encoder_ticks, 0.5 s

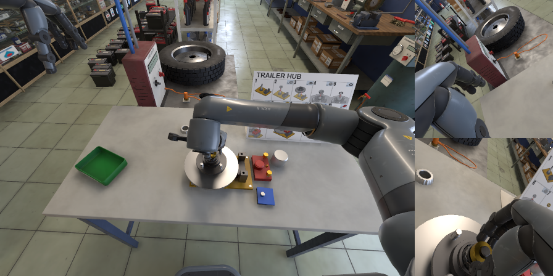R joints 69 43 -69 111 -137 98 -78, 490 -29 990, -1 1 -100, 91 -41 -1, 28, tips 17 25 123, 26 69 124, 6 69 125, -13 41 61. L joints 50 81 -10 119 81 -97 45, 529 297 1316, 0 0 -100, -100 0 0, 96, tips 17 13 122, 29 -106 123, 6 -107 125, -18 -107 121. Torso joints 727. Head -2 49. Camera 128 -3 1479, 66 -2 -75, -4 -100 0
2831,2540,1262,3306,490,3158,1155,28,17,25,123,26,69,124,6,69,125,-13,41,61,2620,2975,1936,3407,2969,939,2555,96,17,13,122,29,-106,123,6,-107,125,-18,-107,121,727,2024,2603

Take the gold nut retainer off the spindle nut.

2830,2613,1314,3369,532,3179,1126,13,17,30,123,25,68,124,6,65,124,-13,42,60,2615,2975,1936,3413,2967,942,2558,96,17,13,122,29,-106,123,6,-107,125,-18,-107,121,730,2024,2602
